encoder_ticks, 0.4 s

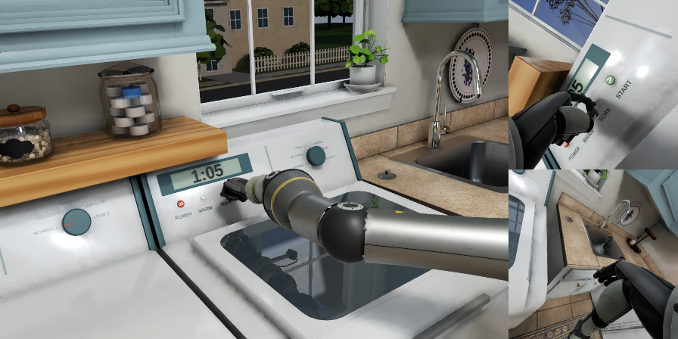R joints 133 12 -75 114 -100 107 -82, 497 73 1169, 0 0 -100, 100 0 0, 81, tips 13 -10 103, 18 89 104, 3 90 105, -11 90 102, -24 88 86. L joints -32 91 45 65 29 -34 58, 557 824 1027, 19 55 -82, -62 -58 -53, 0, tips 27 -65 80, 23 -88 103, 4 -34 53, -8 -32 49, -18 -31 45. Torso joints 184. Camera -462 530 1499, 92 20 -34, 20 -98 -5
3556,2183,1196,3341,916,3262,1119,81,13,-10,103,18,89,104,3,90,105,-11,90,102,-24,88,86,1685,3081,2561,2791,2378,1665,2710,0,27,-65,80,23,-88,103,4,-34,53,-8,-32,49,-18,-31,45,184

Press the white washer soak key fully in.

3558,2183,1198,3342,917,3264,1119,81,13,-10,103,18,89,104,3,90,105,-11,90,102,-24,88,86,1708,3053,2579,2833,2373,1629,2676,0,27,-65,79,25,-93,102,4,-34,53,-8,-32,49,-18,-31,45,184
